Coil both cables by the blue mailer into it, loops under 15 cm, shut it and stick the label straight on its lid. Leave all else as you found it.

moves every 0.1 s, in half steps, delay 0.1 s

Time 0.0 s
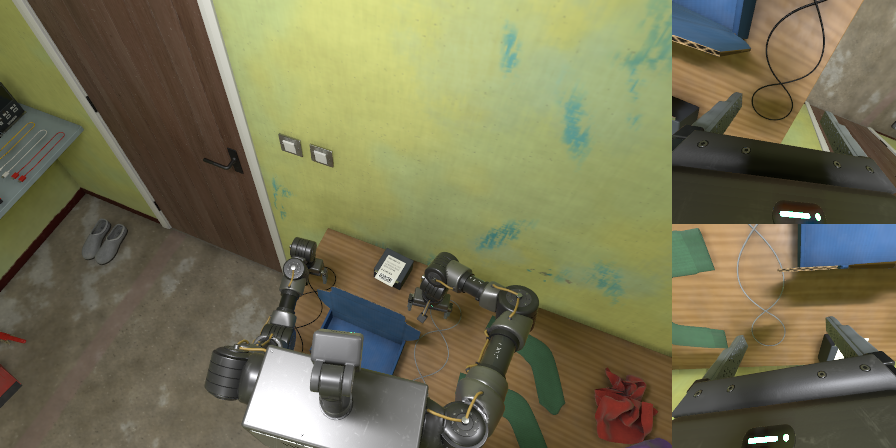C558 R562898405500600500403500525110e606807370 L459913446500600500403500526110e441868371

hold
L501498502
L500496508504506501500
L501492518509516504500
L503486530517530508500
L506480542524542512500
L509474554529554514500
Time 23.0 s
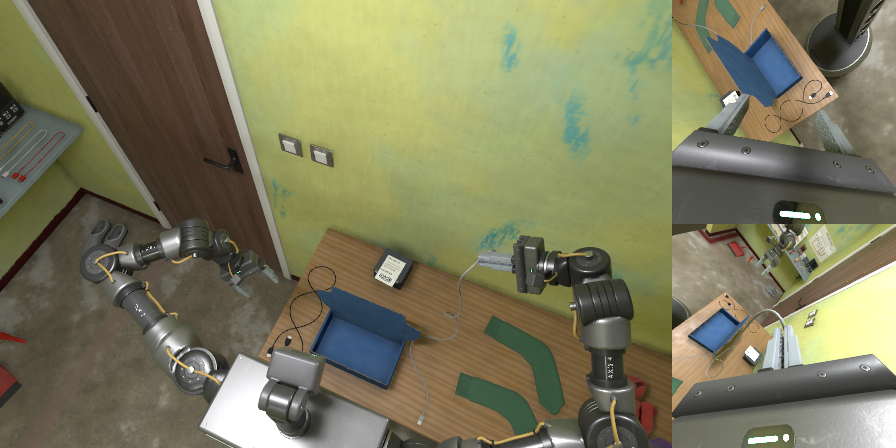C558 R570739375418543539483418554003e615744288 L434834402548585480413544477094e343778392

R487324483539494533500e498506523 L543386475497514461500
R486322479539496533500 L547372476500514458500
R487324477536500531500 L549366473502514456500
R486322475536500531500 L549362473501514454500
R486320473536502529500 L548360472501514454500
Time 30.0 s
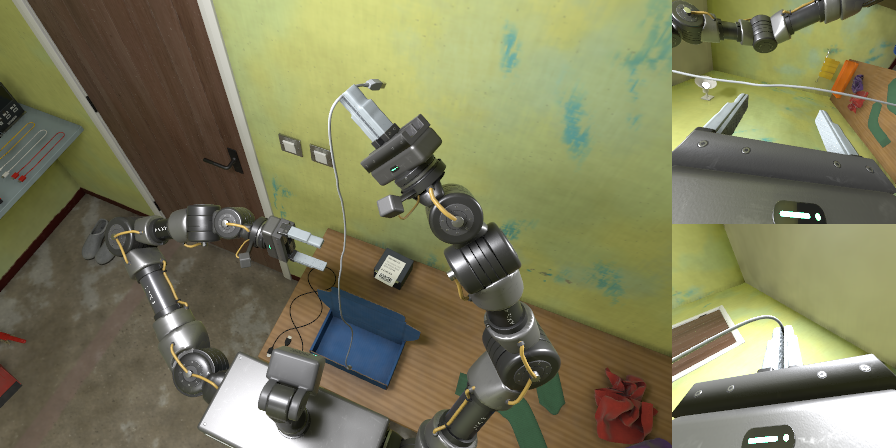C558 R501617373435448555545415472003e570708314 L486734374592500460500600500094e364762406

hold
hold
hold
hold
hold
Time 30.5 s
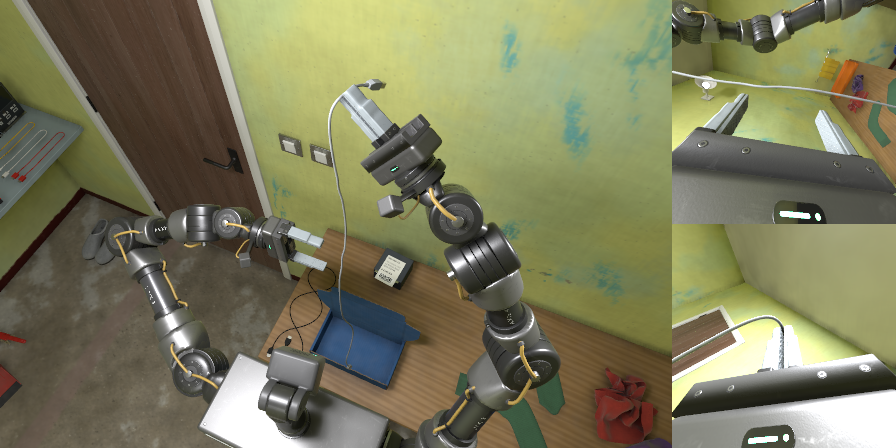C558 R501617373435448555545415472003e570708314 L486734374592500460500600500094e364762406

hold
hold
L505500511
L514500525
L529500542
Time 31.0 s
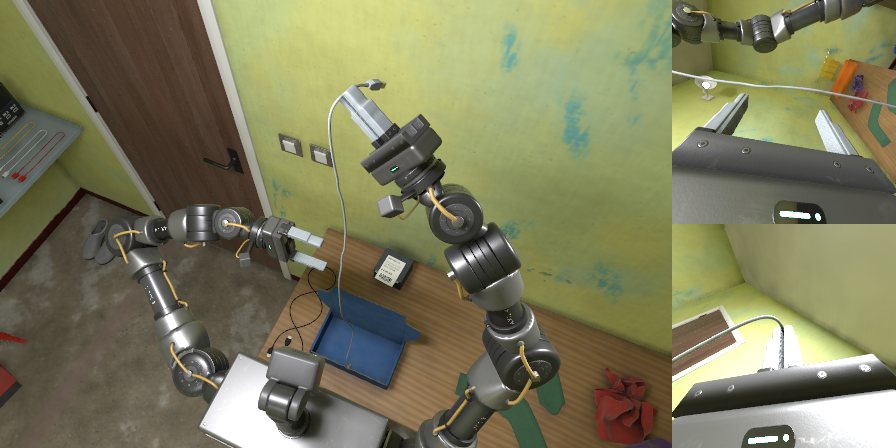C558 R501617373435448555545415472003e570708314 L486734374592500460500600500094e364762406

L543500548
L562500536
R502500501 L576500511
R503500503 L584500482e578474525
R506500507500502500500 L584500465e579472521
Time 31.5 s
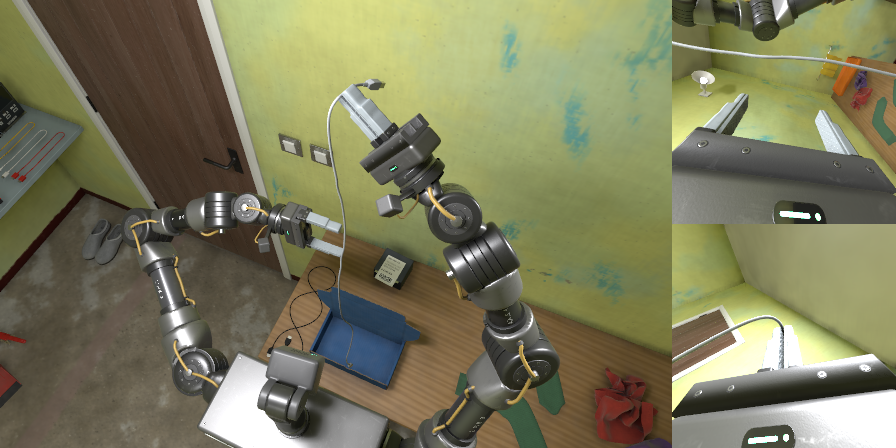C558 R500617374435448555545415472003e570708314 L497734383591500459500600500094e375761411

R518502534498504501500 L568498455e567472514
R531504570496506499500 L545498454e548476507
R549514619493510498500 L514500454
R560526656493512496500 L492500459
R565546675493514496500 L481498462
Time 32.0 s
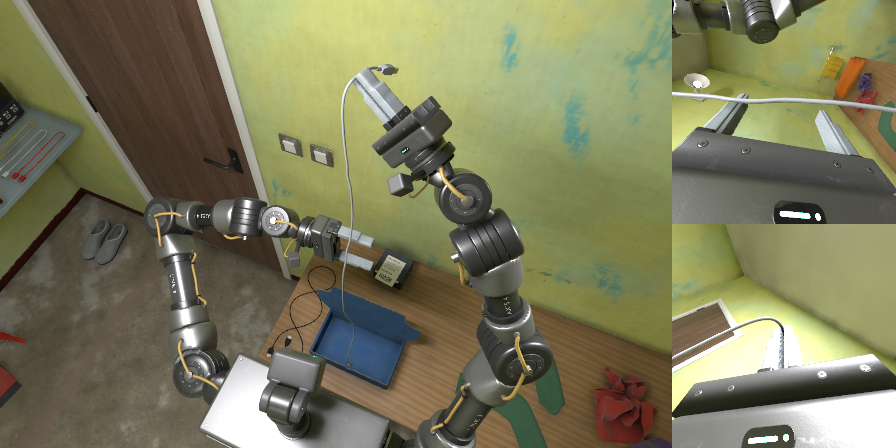C558 R507618385437449559543414473003e566709317 L512734372591500460500600500094e389755414

R563568673492514494500 L481494462
R561592659492516494500 L483486461
R558612642492514494500 L484476459
R552636622492514494500 L484470453
R544654602490512493500 L484468451
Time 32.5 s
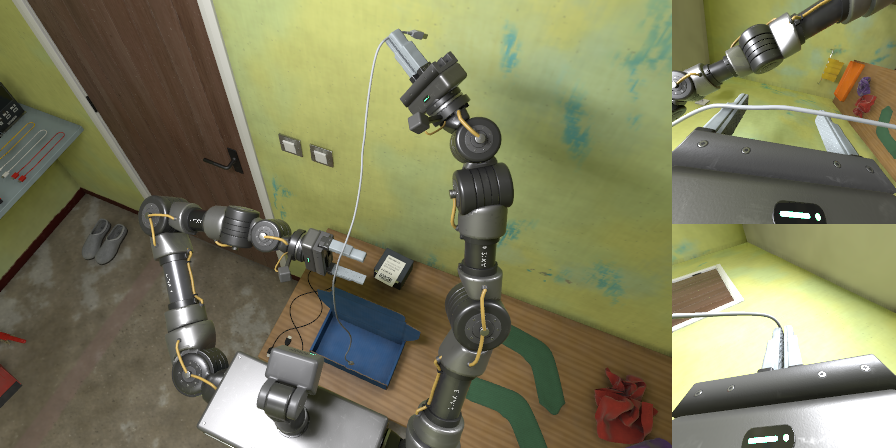C558 R520636425441457569536410474003e557715333 L507732364592500460500600500094e387751413

R532670576489510491500 L483468449
R522682556488506489500 L481468449502500499500
R511692532488500487500 L477466448505500496500e489460476
R504696513485492485500 L478466454509500495500
R497698497478480490500 L487460468510500493500
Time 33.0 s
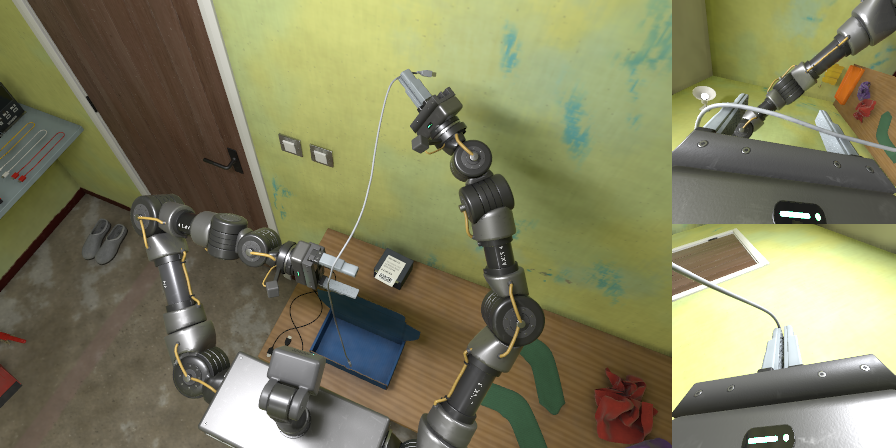C558 R528677443444467576527406479003e580736339 L502724352592500460501600501094e385743408

R495700491467470495500 L495454483512502492500
R493700483452460508500 L505444503514500490500
R489696476442454517500 L511438518515500487500
R479690456435450521500 L516434527513500486500
R468684432432450524500 L517432530513500486500
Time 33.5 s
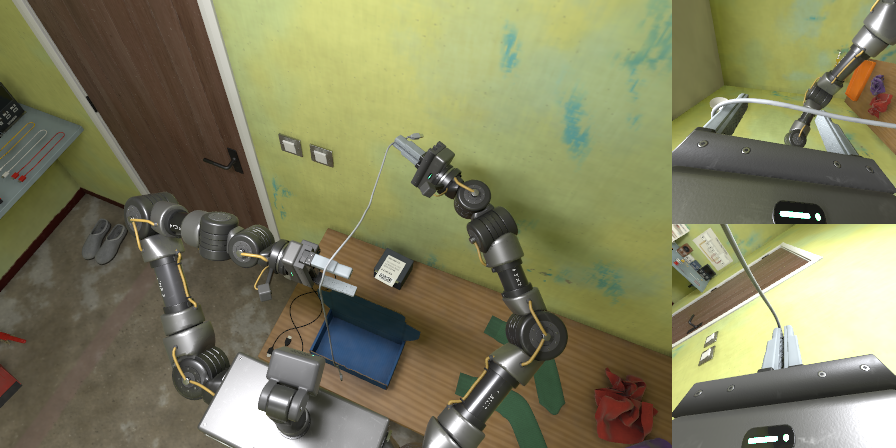C558 R527724440426488567529405514003e597759338 L502713349591497460508599511094e386737405

R463672409431456526500 L521436536511498486500e518488497
R464662390427464529500 L523440543509498487500
R478646373428476531500 L531452556505500490500
R494628364426488532500 L535462569502500493500
R513604351424494532500 L542474586501500496500
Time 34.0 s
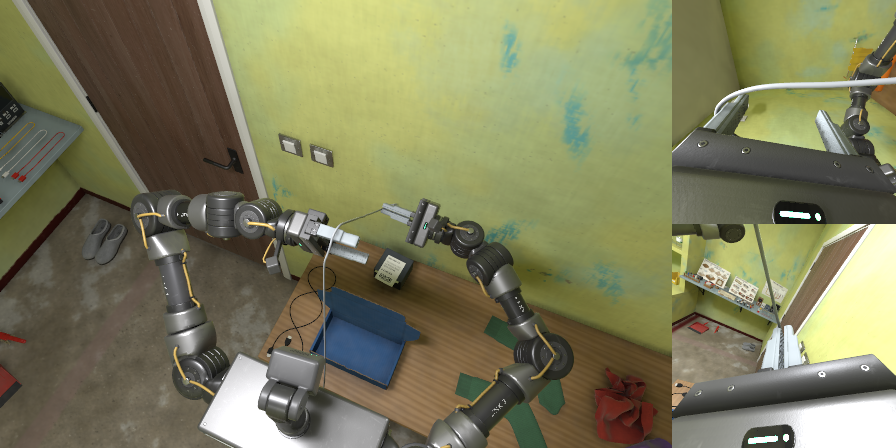C558 R520764419410499543534438570003e607784331 L507698359591491459518597519094e391736405

R523572343420496534500 L543478592
R519532343413498538500 L544480602
R501494352409498539500 L545480604
R470452373407498539500e524474433 L544478608
R439420399407498539500e511444480 L544480608
